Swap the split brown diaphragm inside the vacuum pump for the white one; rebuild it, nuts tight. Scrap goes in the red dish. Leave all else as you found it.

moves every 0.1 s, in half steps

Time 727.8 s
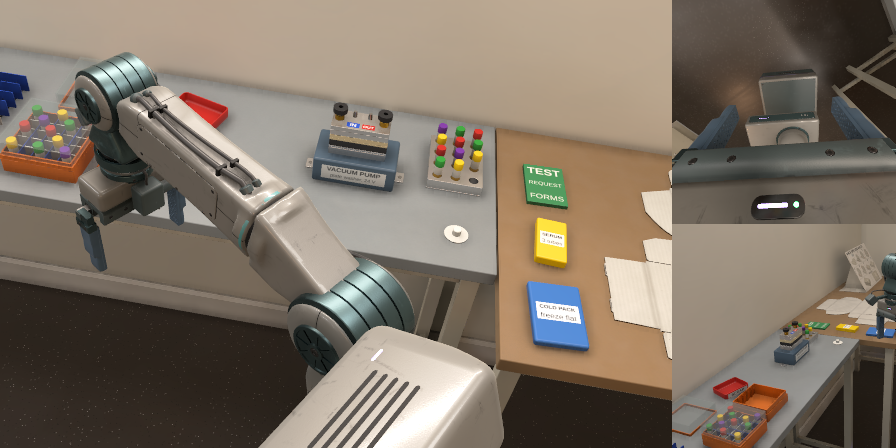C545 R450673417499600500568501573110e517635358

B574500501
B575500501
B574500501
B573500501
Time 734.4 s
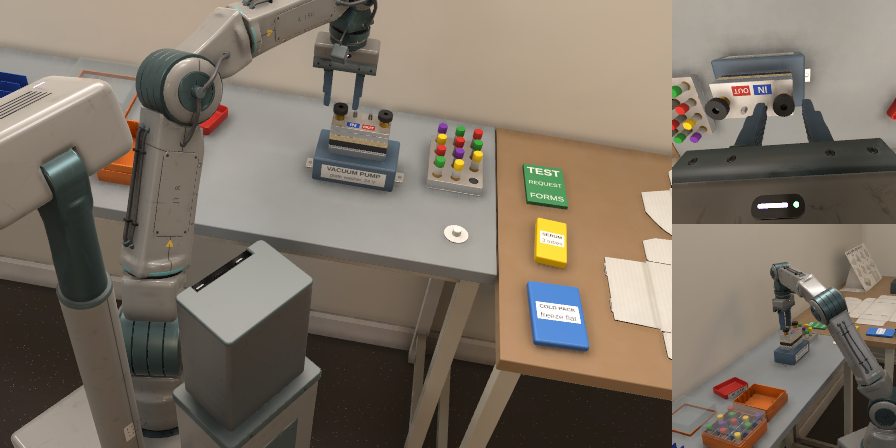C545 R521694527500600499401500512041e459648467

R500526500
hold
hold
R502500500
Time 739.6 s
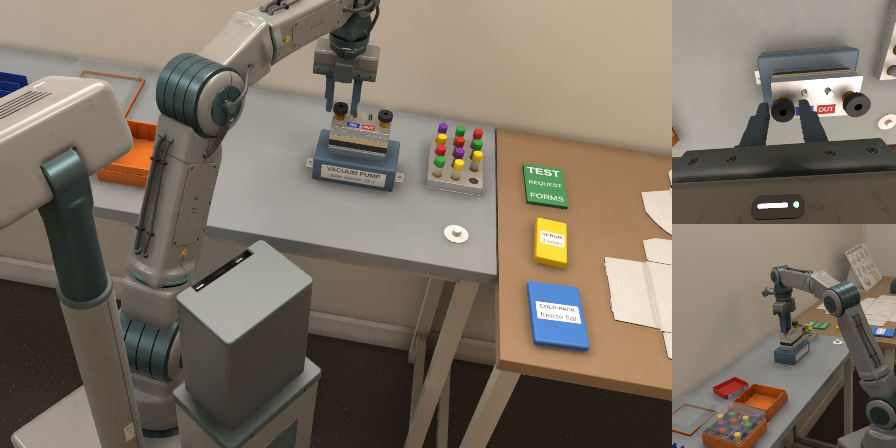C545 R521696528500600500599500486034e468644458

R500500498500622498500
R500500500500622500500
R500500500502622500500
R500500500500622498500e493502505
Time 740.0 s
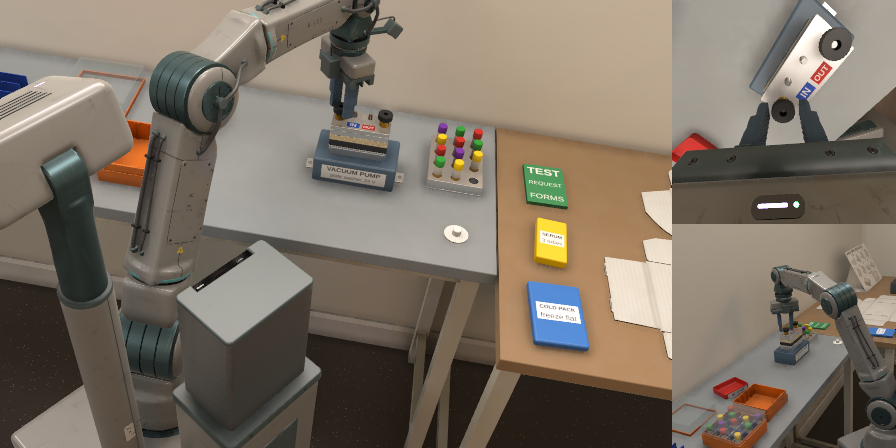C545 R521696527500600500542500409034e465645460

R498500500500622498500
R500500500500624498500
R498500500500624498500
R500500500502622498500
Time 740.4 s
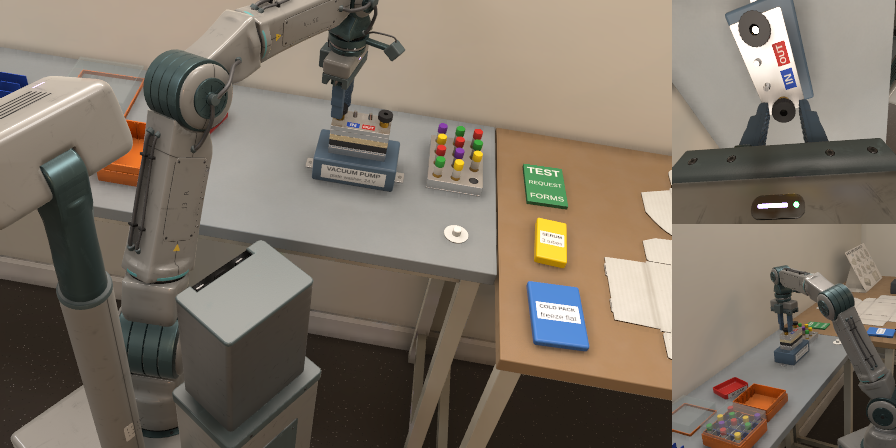C545 R521696527500600500465500406034e463645463

R500500500502622498500
R500498498502622500500
R500500500500622500500
R500500500500614498494
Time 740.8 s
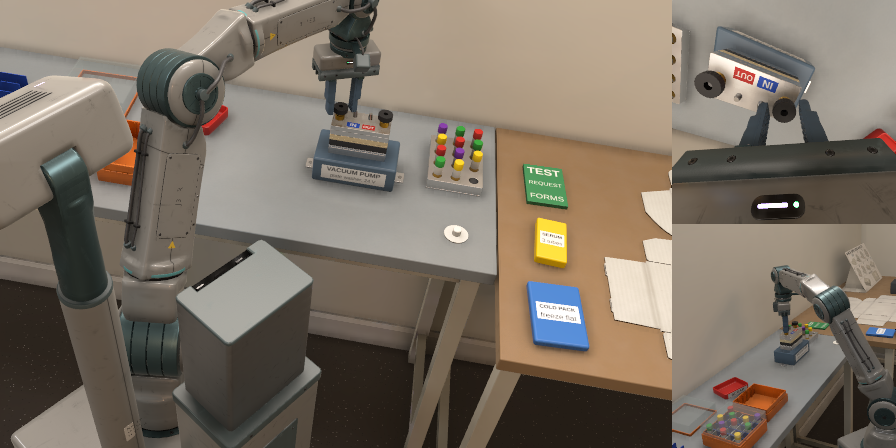C545 R521696527500600500402500480034e460647465

R498500502500572498500
hold
R502498498500504500500
R502500498500492500493
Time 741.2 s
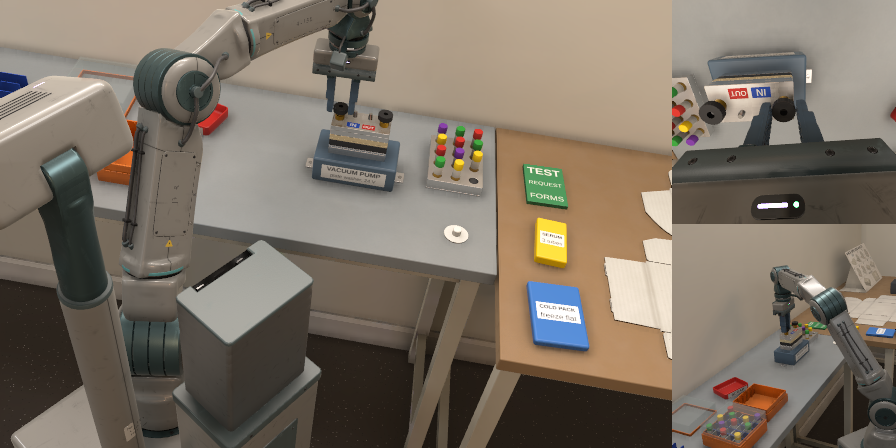C545 R521696528500600500401500512028e458647467

R500500500500450500500
R500500500500406502492
R500500500500382502500
R500500500498378502500
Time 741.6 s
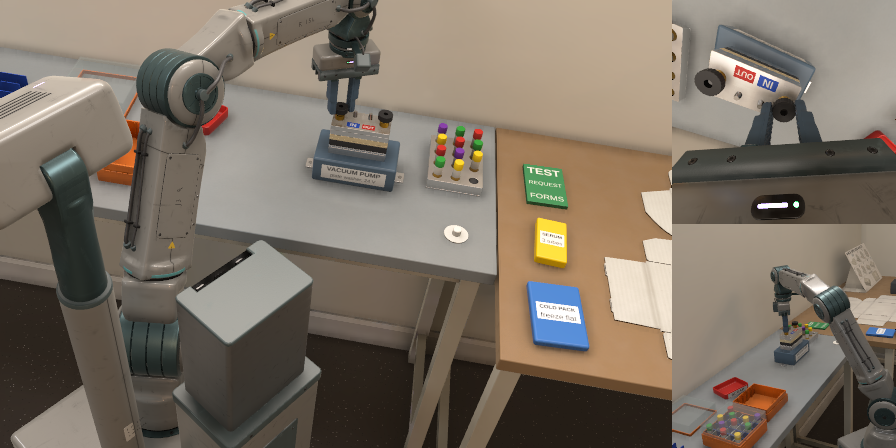C545 R521696528500600500406500467026e460646464

R500500500498378502500
R500500500498378502500
R500500500498378502500
R500500500498378502500
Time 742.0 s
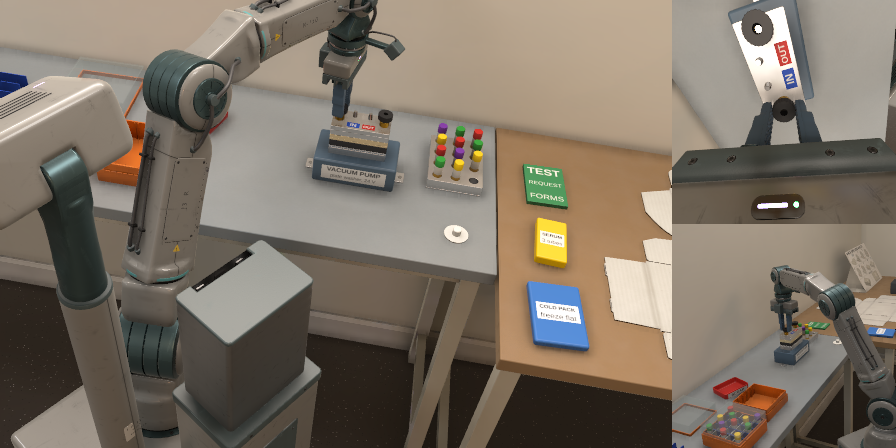C545 R521696528501600501477501403026e463645461

R500500500498378502500
R500500498498376502500
R502500498498376502500
R502500498498378502504
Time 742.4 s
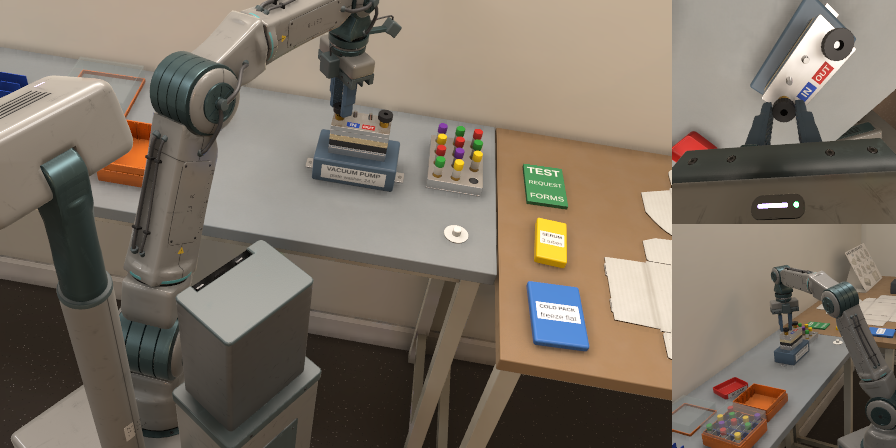C545 R520696528500600501553501415026e466644459

R502500498498378500500
R502500498498378500500
R502500498498378500500
R502500498498378502500
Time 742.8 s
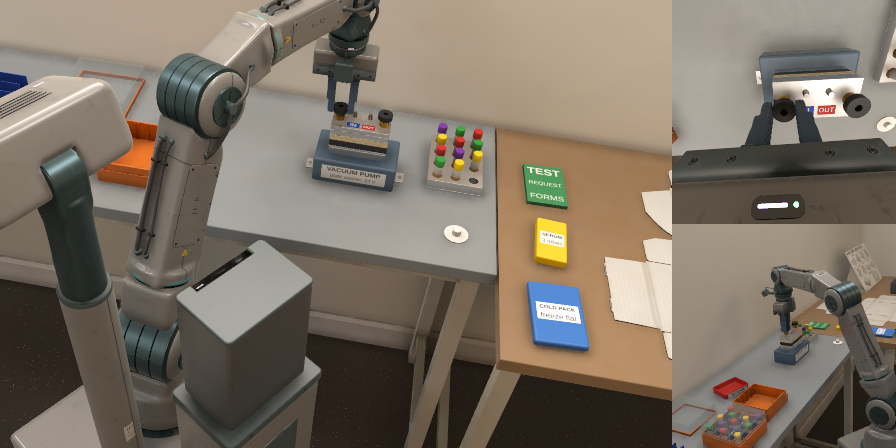C545 R520696528500600500600500500026e469644457

R502500498498378502500
R502500498498378502500
R502500498500378502500
R502500498500378502500
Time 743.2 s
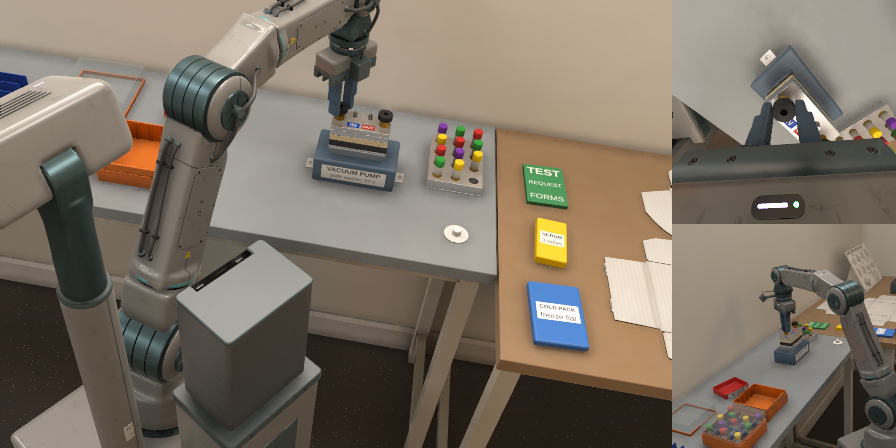C545 R520696528500600500563500578026e471644456

R502500498498378500500
R502500498498378500500
R502500498498378500500
R502500498498386502508
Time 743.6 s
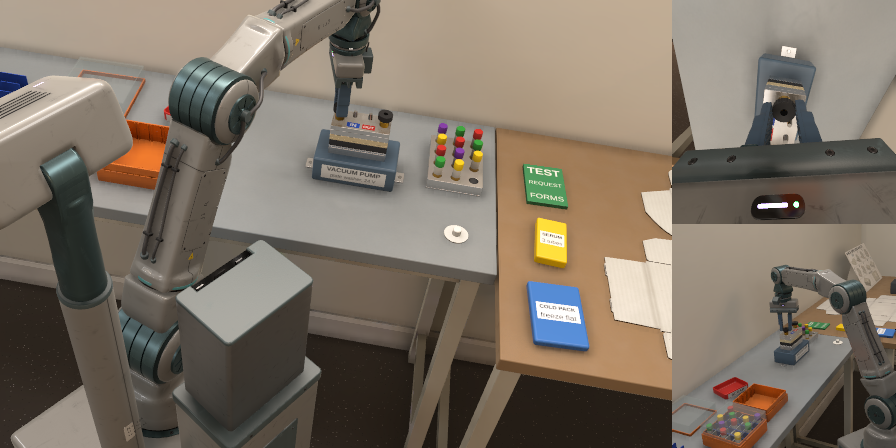C545 R520696528500600500479500598026e473643454

R502500498500426500500
R502500500500472500500
hold
hold
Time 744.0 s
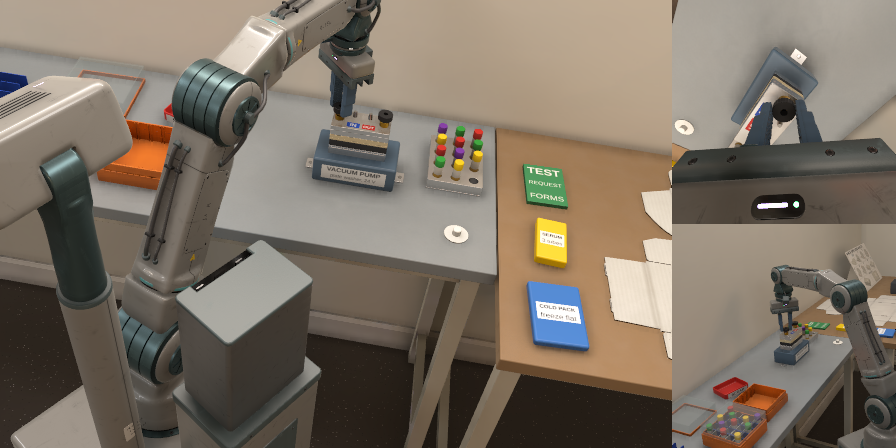C545 R520696528500600500448500585026e474644454

R502500498500550500510
R502500498500600498508
R498500500500622498500
R498500500500622498500
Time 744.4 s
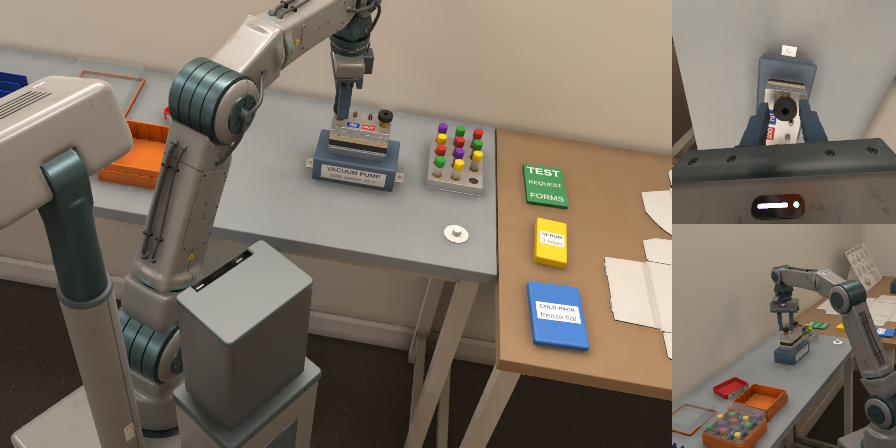C545 R521696527500600500503500600034e472644454

R500500500500622500500
R498500500500622500500
R498500500500622498500
R498500500500622498500
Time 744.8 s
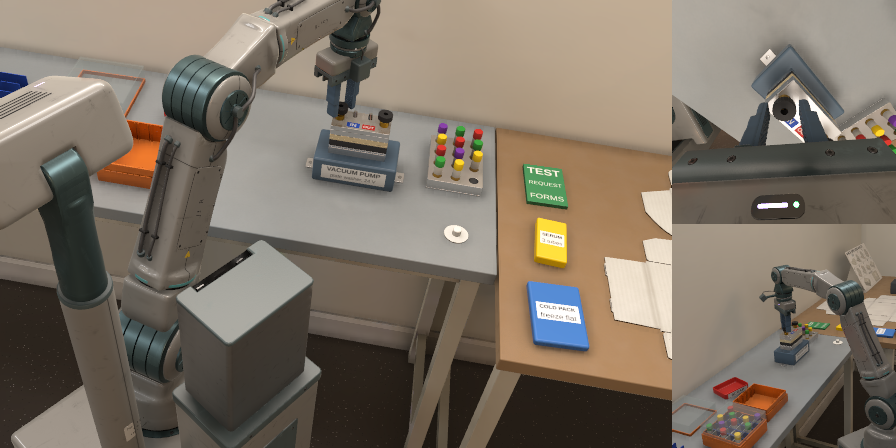C545 R520696527500600500572500569034e470644456

R502500500500624498500
R502500500500624498500
R500500500500622498500
R500500500500622500500
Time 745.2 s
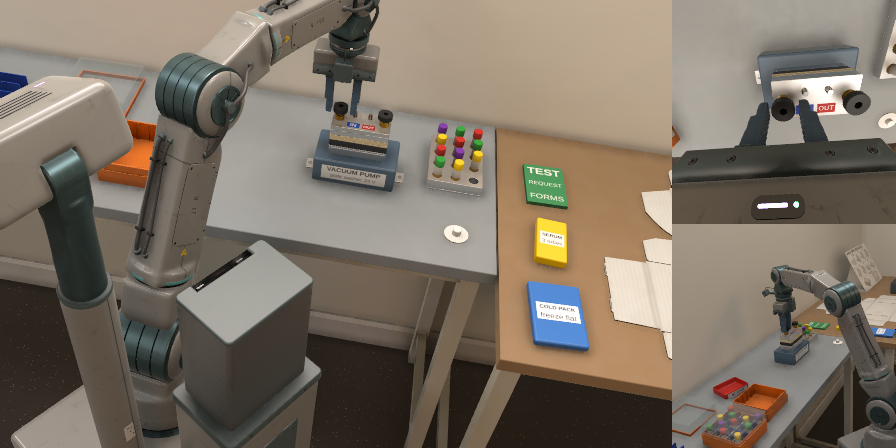C545 R520696527500600500597499475034e468644458

R500500500502622500500
R500500500502622498500
R498500500500622498500e493502505
R500500500500622498500
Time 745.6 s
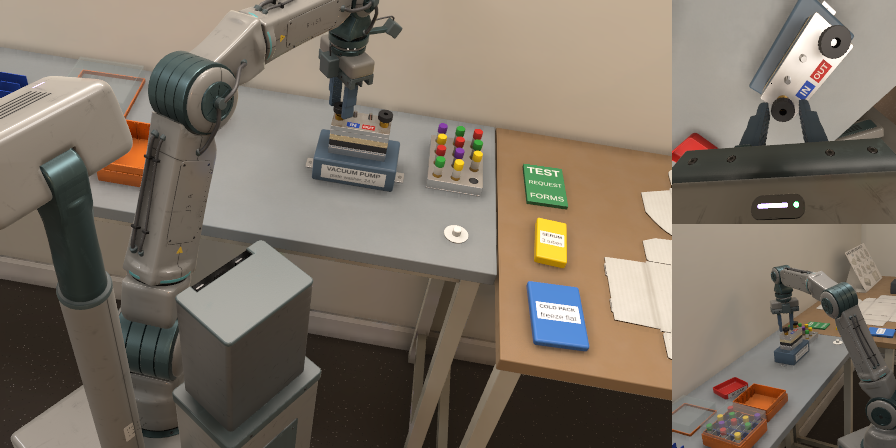C545 R520696527500600500541500409034e465645460

R502500500500622498500
R500500500500622498500
R500500502502622498500
R500500500502622498500
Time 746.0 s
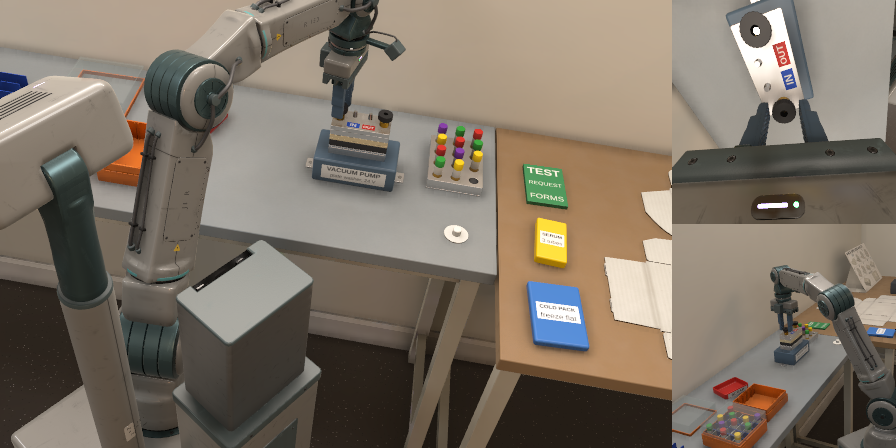C545 R521696528500600500455500411034e463645462

R500498498502622500500
R500500500500622500500
R500500500500622498500
R498500502500614498494
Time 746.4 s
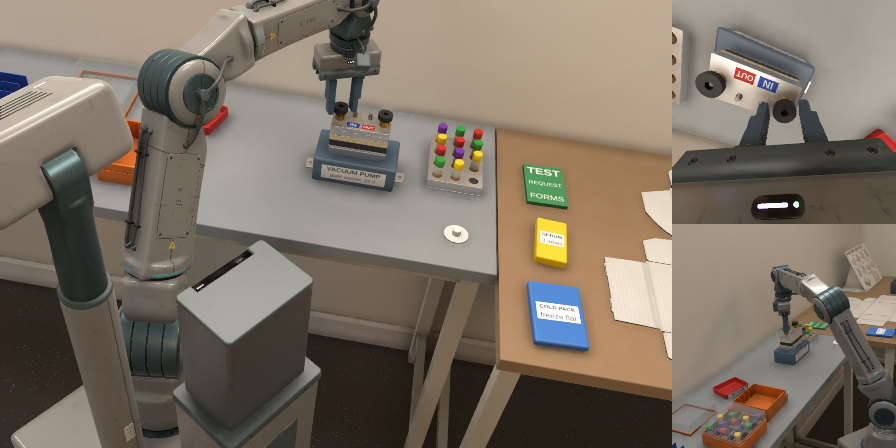C545 R521696527500600500405500469034e460647466

R498500500500572498500
R500500500500528500500
hold
R502500498500492500493
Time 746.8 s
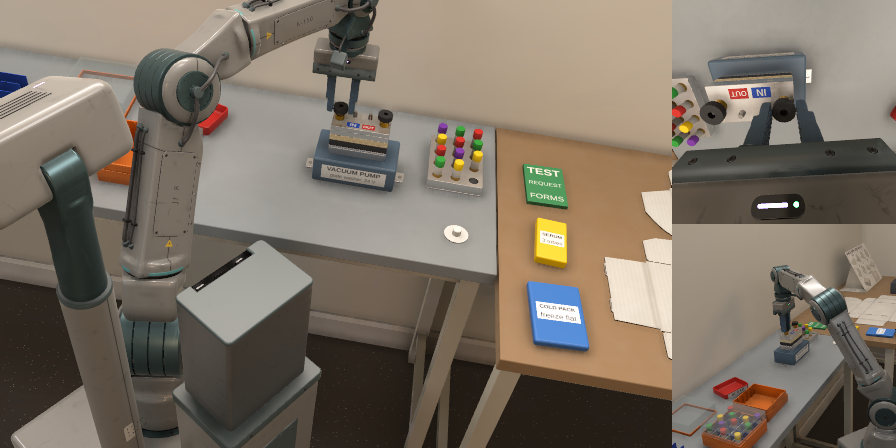C545 R521696528500600500401500512028e458648467

R500500500500450500500
R502500500500404500500
R502500500500382500500
R500500500500378502493
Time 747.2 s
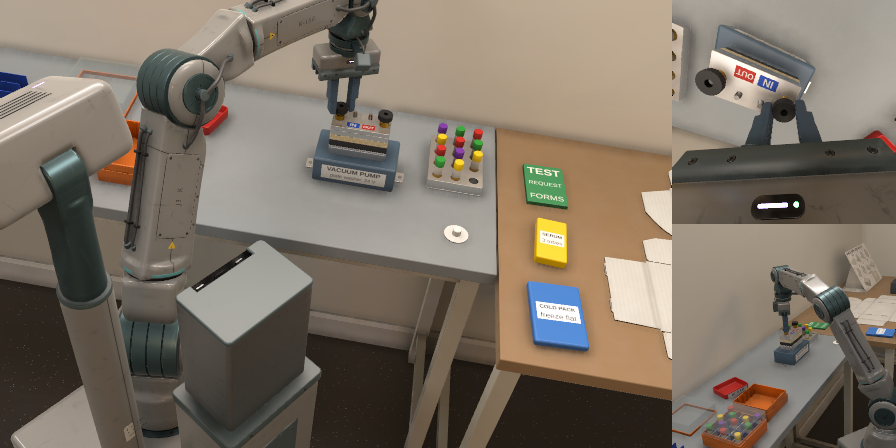C545 R521696527500600500410500457025e461646464

R500500500498378502504
R500500500498378502500
R500500500498378502500
R500500498498378502500
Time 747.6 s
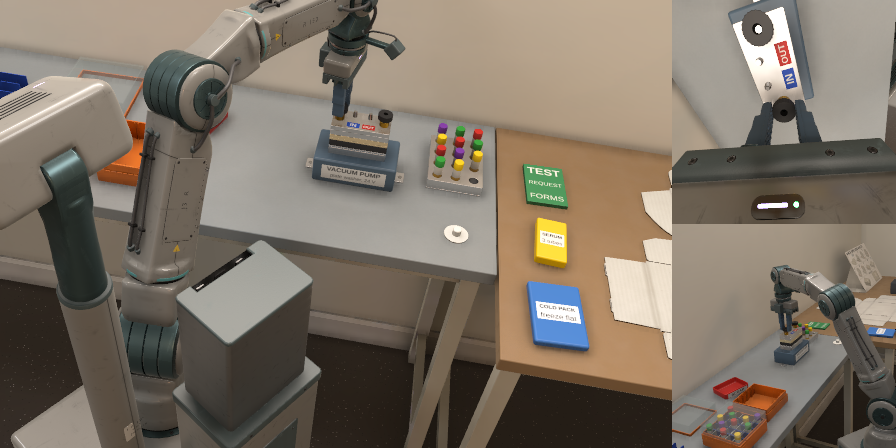C545 R521696528501600500478501403025e463645461

R500500498498378502500
R500500498496376502500
R500500498496376502500
R500500498498378502500
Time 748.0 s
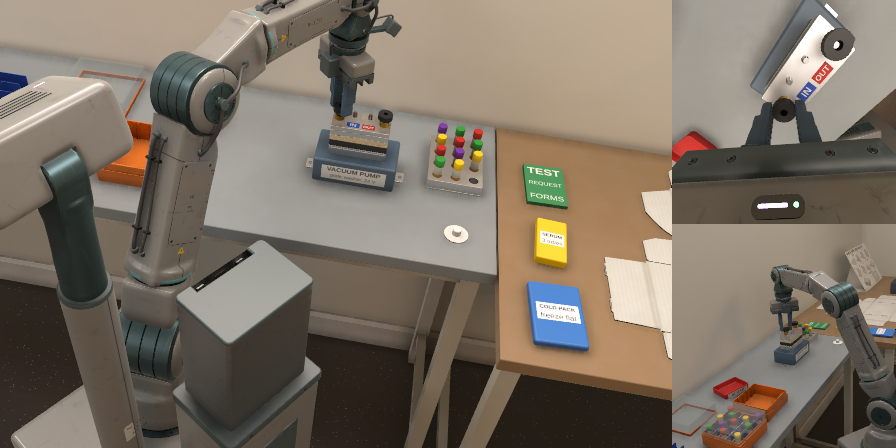C545 R520696528500600501563500422025e466644459

R500500498498378502500
R500500498498378502500
R500500498498378502500
R500500498498378500500
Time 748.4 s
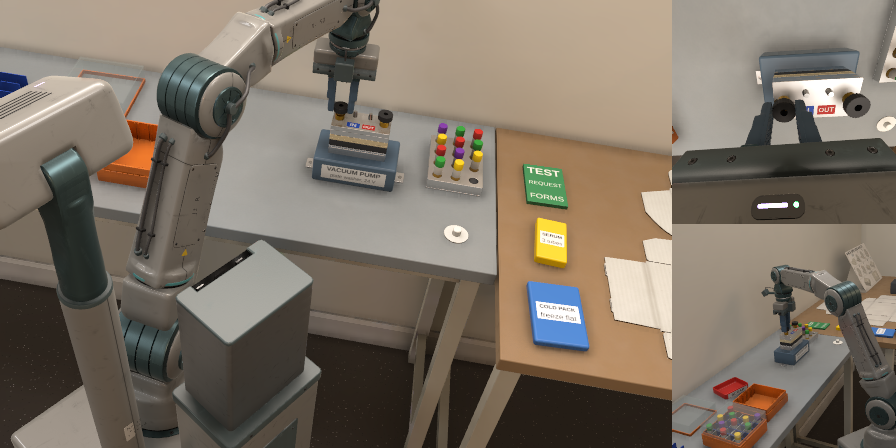C545 R520696528500600500599500488025e469644457

R502500498498378502500
R502500498498378502500
R502500498498378502500
R502500498498378502500
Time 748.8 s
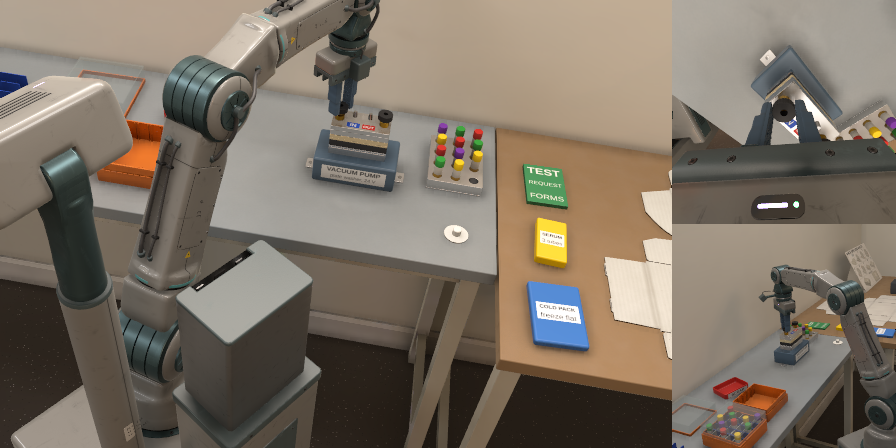C545 R520696528500600500563500578025e471644456

R502500498498378502500
R502500498498378502500
R502500498498378502500
R502500498500386500508
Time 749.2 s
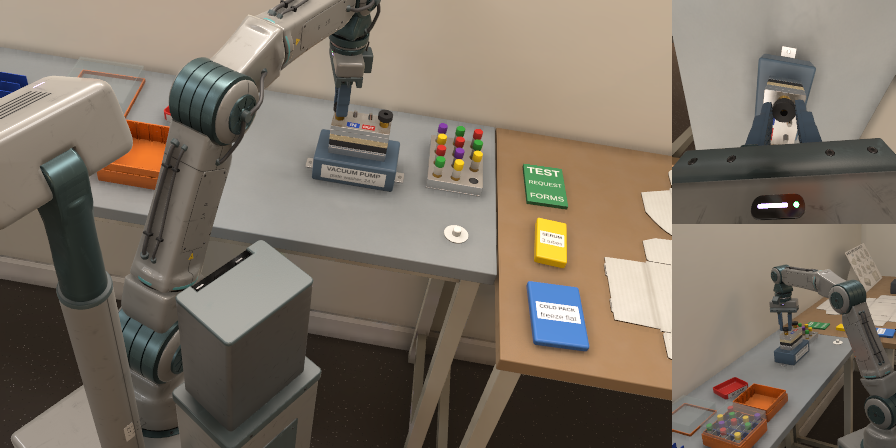C545 R520695528500600500479500598025e473644454

R502500498500426500500
R502500498498480500510
R502500498498546500508
R498500502500594498500
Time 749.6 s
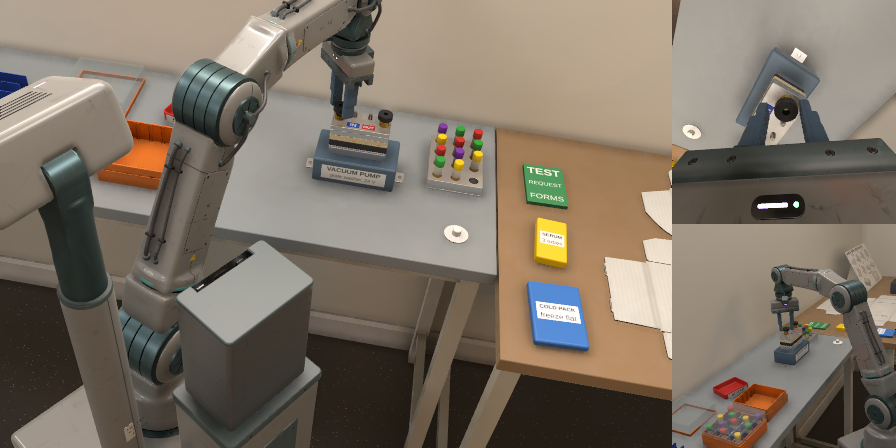C545 R521695527500600499461500592035e474644454

R498500502502618498500
R500500500502622498500
R500500500500622500500
R498500500500622500500
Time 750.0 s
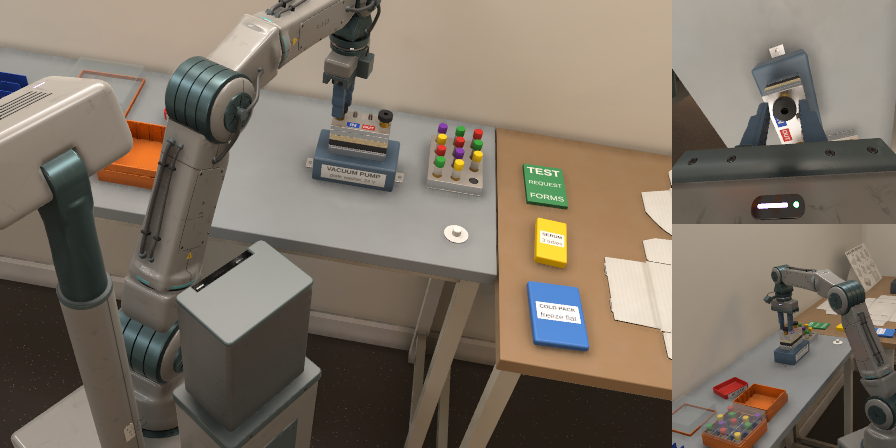C545 R521695527500600500536500593034e471644455

R500500500500622498500
R500498500500622498500
R500500500500622498500
R500500500500622498500
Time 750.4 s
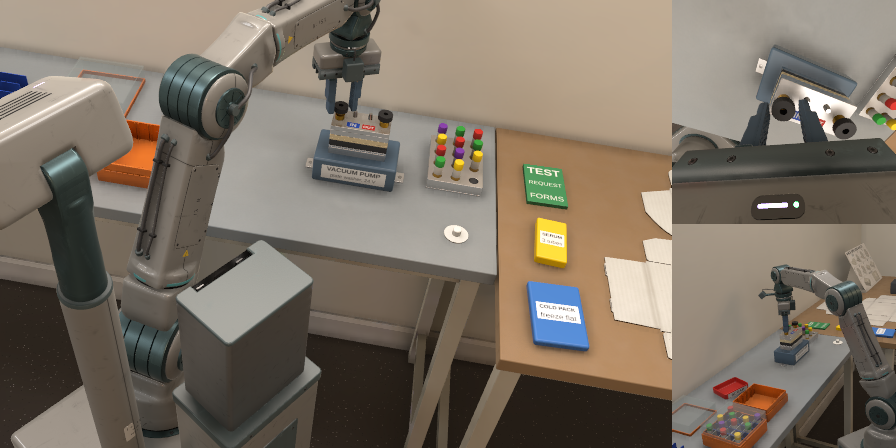C545 R521695527500600500595500531034e469644457

R500500500500622500500
R500500500500622500500
R500500500502622498500e494500505
R500500500500622498500
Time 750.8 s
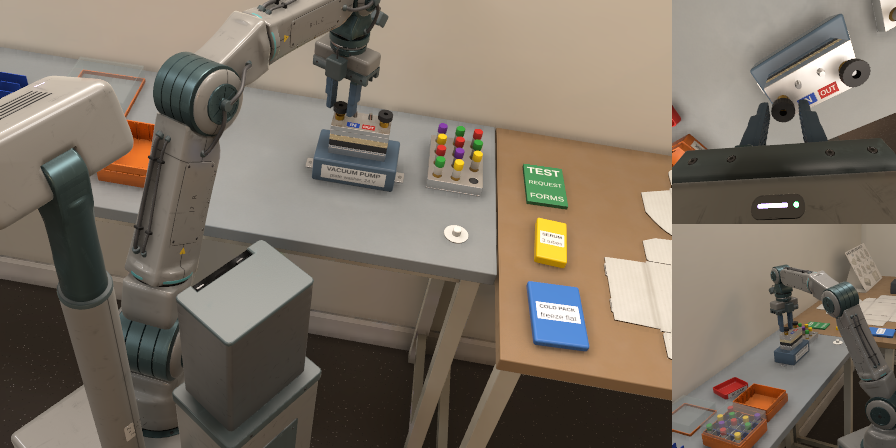C545 R521696527500600500584500445034e467644459

R502500500500624498500
R500500502500624498500
R498498500502622498500
R500500498502622498500
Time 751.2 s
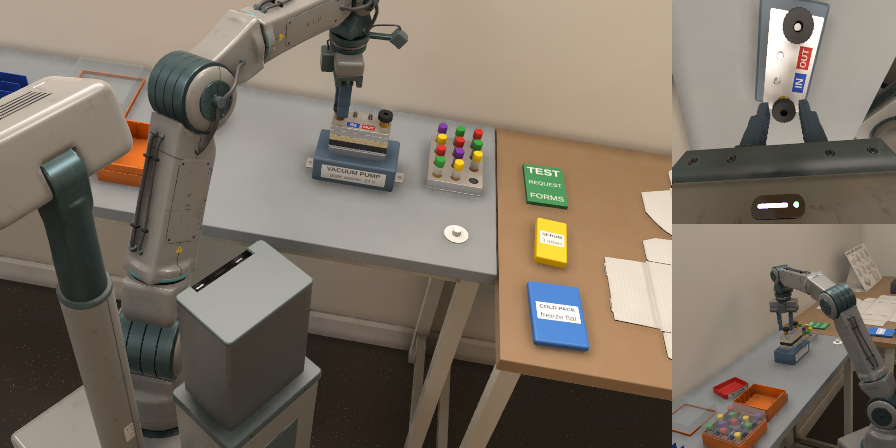C545 R521695528500600500509500400034e464645461

R500500500500622498500
R498500500500622500500
R500500500502622498500
R500500500502622498500
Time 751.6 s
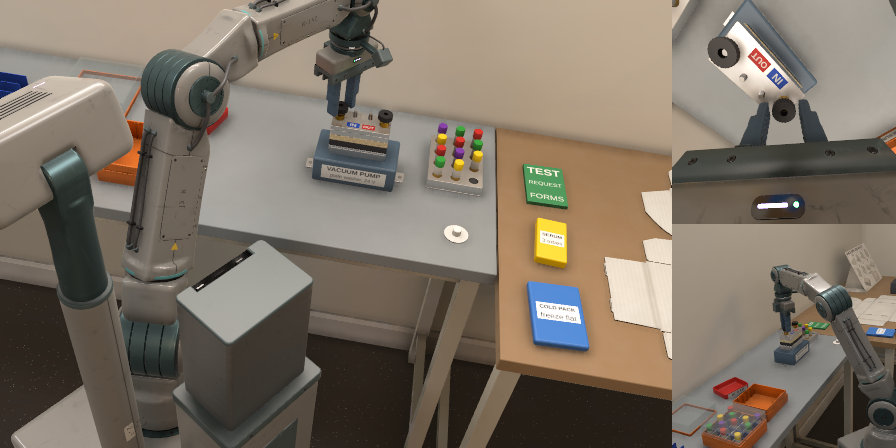C545 R521695527500600500420500439034e461646464

R500500500500622498500
R500500500500614498495
R500500500500572500500
R500500500500528500500
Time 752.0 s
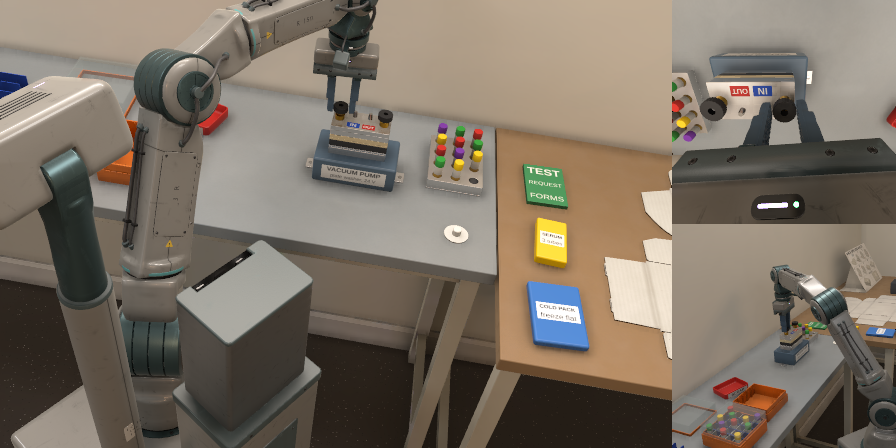C545 R521695527500600500400500507029e459648467

hold
hold
R500500498500450500492
R500500498500400502500
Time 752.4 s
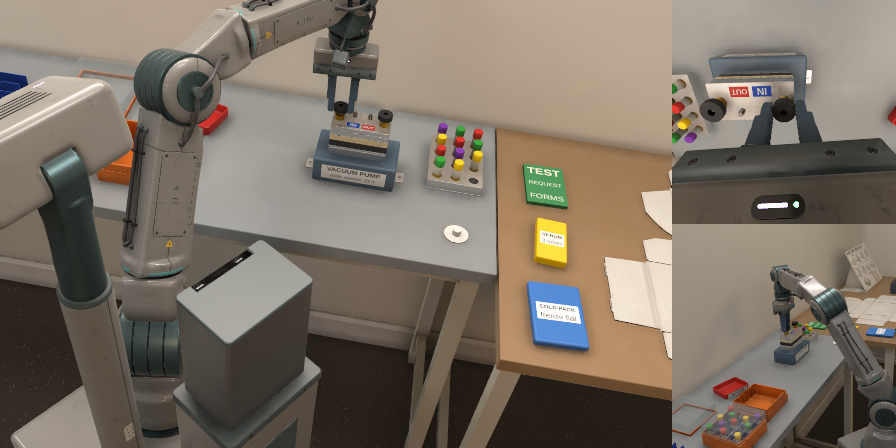C545 R521695528500600500400500500026e459647466

R500500498500378502500
R500500498500376502500
R500500498498376502493
R500500498498378502500
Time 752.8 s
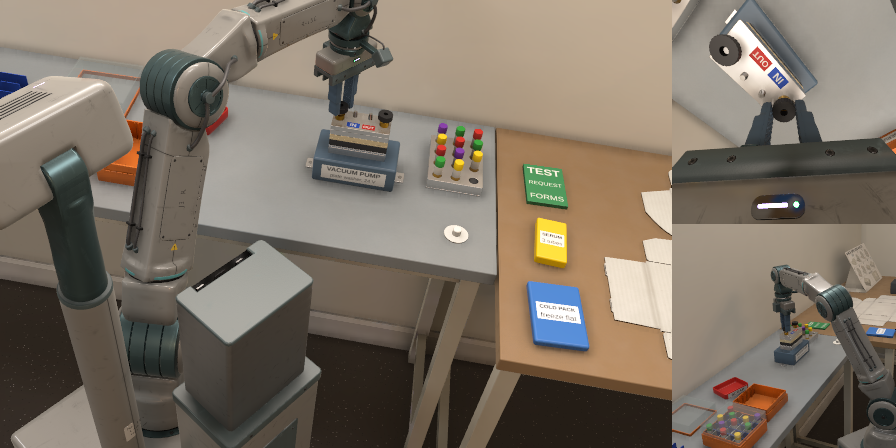C545 R521695528501600500438501422026e462646463

R500500498498378502500
R500500498498378502504
R500500498498378502500
R500500498498378502500
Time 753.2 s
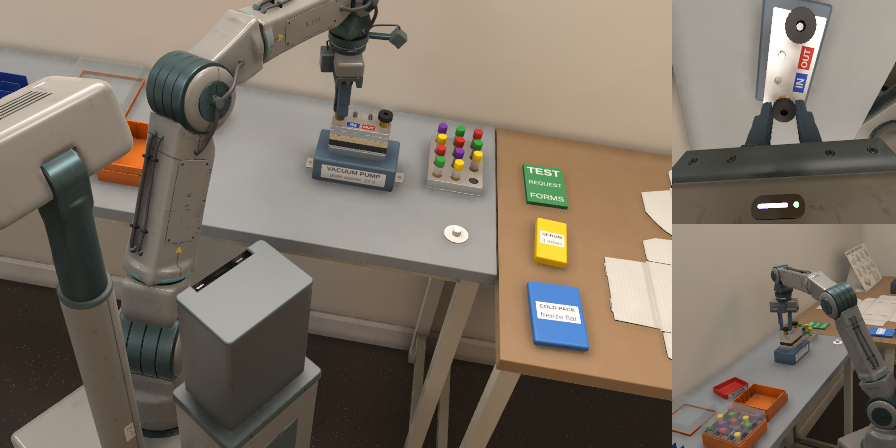C545 R520695528500600501522501402026e465644460

R500500498498378502500
R500500498498376500500
R500500498498376500500
R500500498498378500500
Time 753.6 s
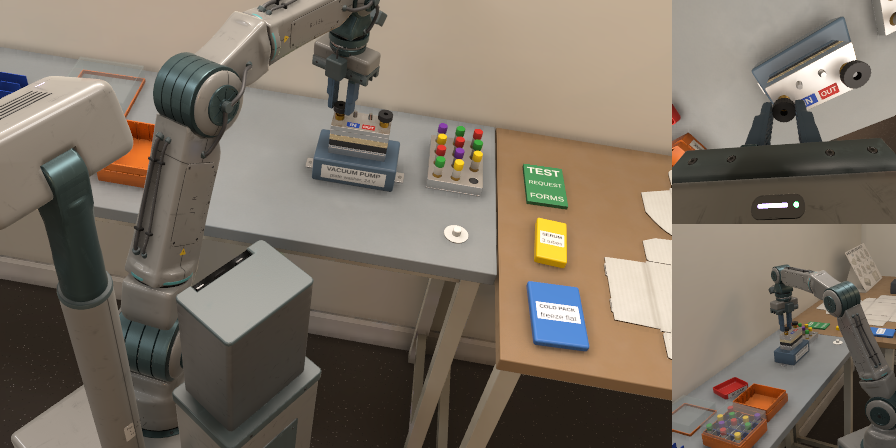C545 R520695528500600501585500447026e468644458

R500500498498378500500
R500500498498378500500
R500500498498378500500
R500500498498378502500
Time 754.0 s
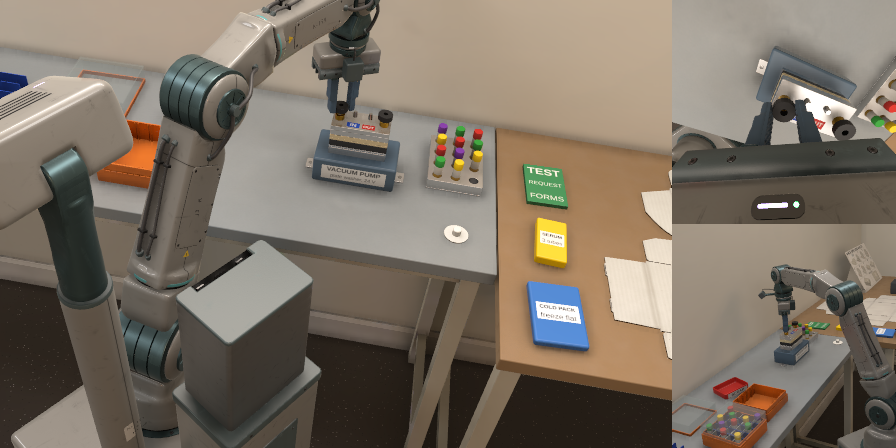C545 R520695528500600501590500543026e470644456

R500500498498378502500
R500500498498378500500
R500500498498378502500
R500500498498376502500
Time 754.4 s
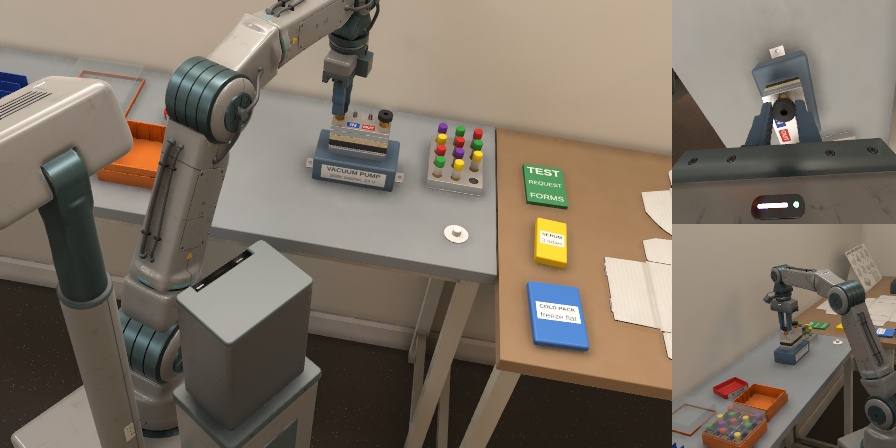C545 R520695528501600500534500594026e472644455

R500500498500376502500
R500500498500386502508
R500500498498428500500
R500500498498480500510
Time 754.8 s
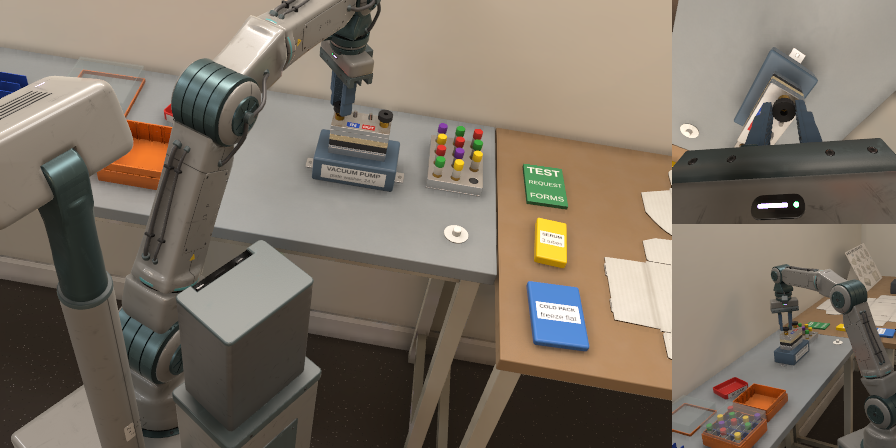C545 R520695528500600500453500588026e474644454

R500500498500546500508
R500500500500596500500
R500500500500618498500
R500500500500622498500
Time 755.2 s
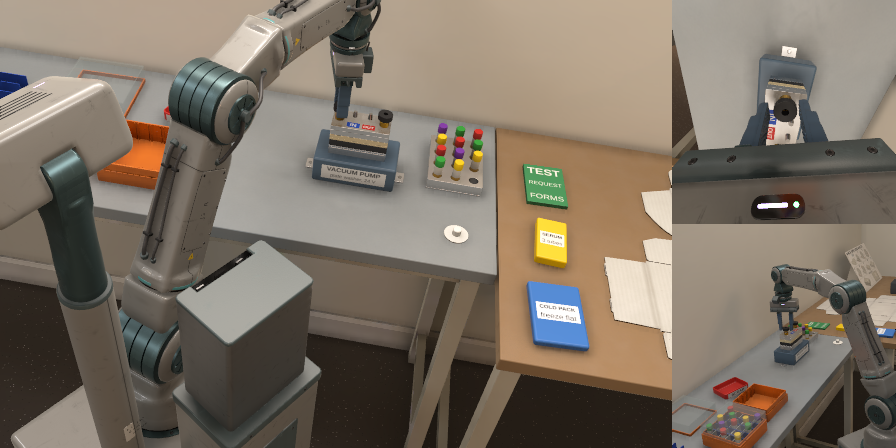C545 R520695527500600500503500600034e472644455

R500500500500622498500
R500500500500622500500
R500500502500622498500
R500500500500622498500
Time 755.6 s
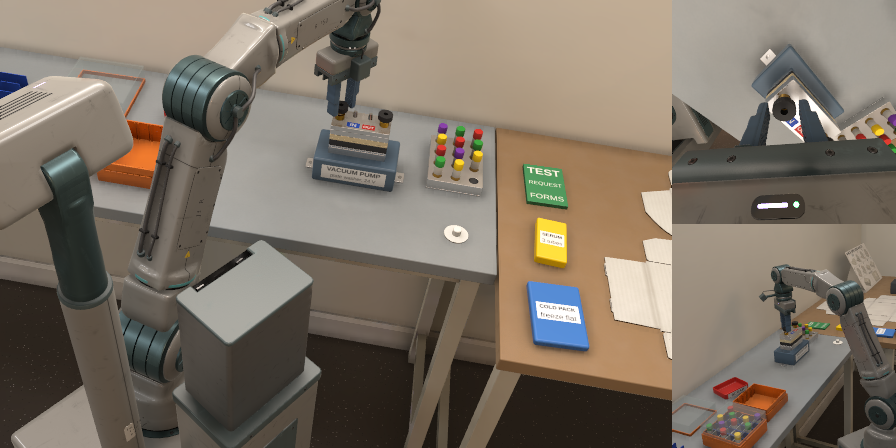C545 R520695527500600500573500569034e470644456

R500500500500622498500
R500500500502622498500
R498500500502622498500e494500503
R500500500500622500500
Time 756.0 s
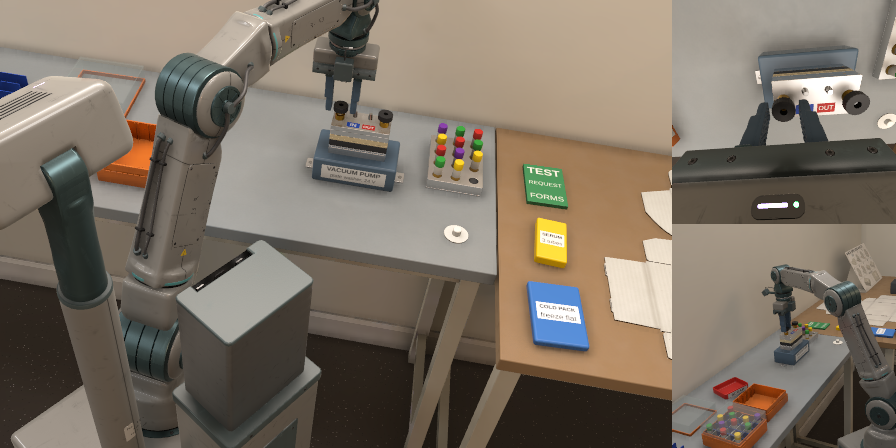C545 R520695527501600500597499475034e468644458

R502500500500622500500
R498500500500622498500
R498498498500622498500
R500500500502624498500
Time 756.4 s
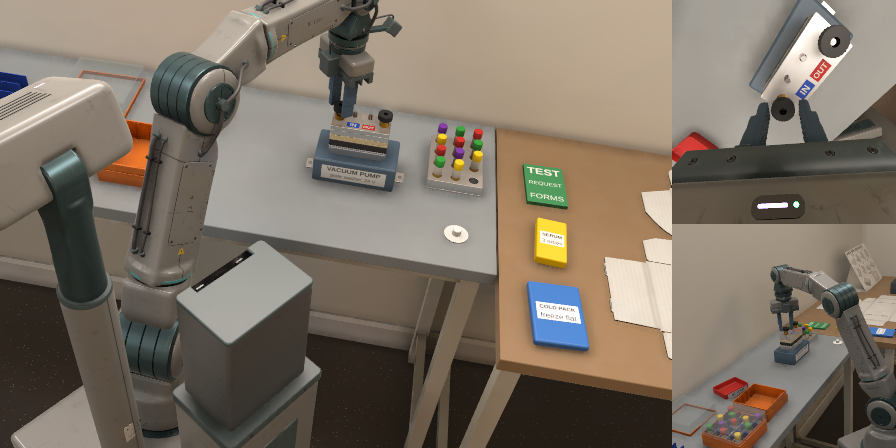C545 R520695527500600500542500409034e466645460

R502500500502624498500
R500500500500622500500
R500500500500622500500
R500500500500622498500
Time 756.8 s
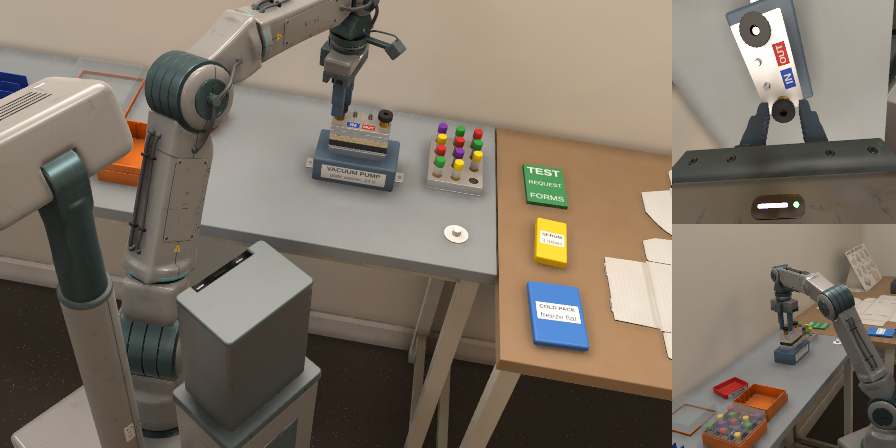C545 R521695527500600500454500411034e463646462

R500498498502622498500
R500500500502622498500
R500502500500622498500
R500500500500614498495
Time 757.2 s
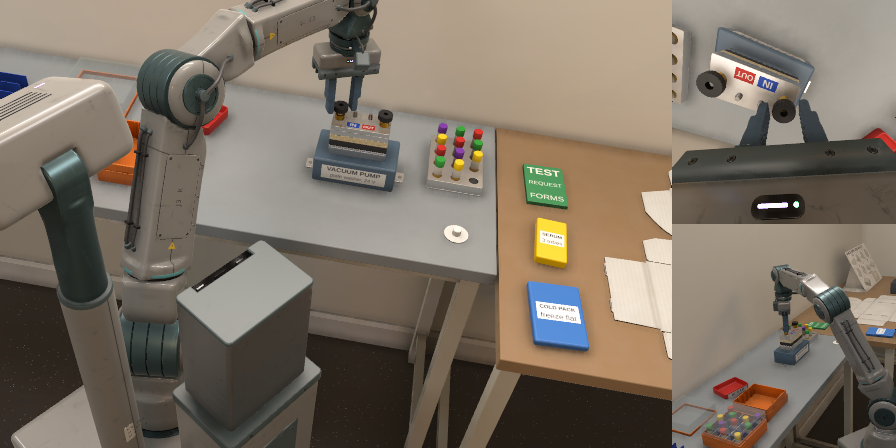C545 R521695527500600500405500469034e460647465

R500498500500572500500
R500500500500520500492
R500500500500454500500
R500500500500404500500
